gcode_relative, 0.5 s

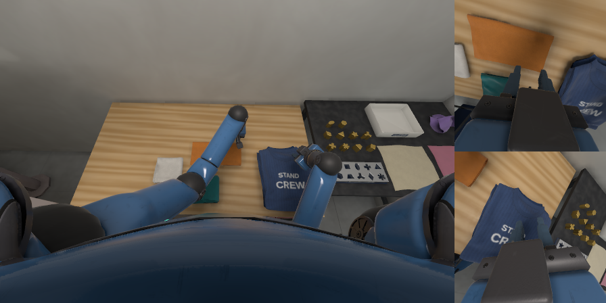R 434 -308 1061, 58 0 -82, 58 -70 41, 30. L 545 -24 988, 11 7 -99, 1 -100 -7, 39. Base. Head 0 63. Camera 92 3 1742, 46 0 -89, 0 -100 0

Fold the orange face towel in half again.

T1 G91 G1 X0.0 Y0.3 Z0.4
T2 G91 G1 X-0.1 Y0.2 Z0.1
M100 (base) 8.6 -14.3 0.1
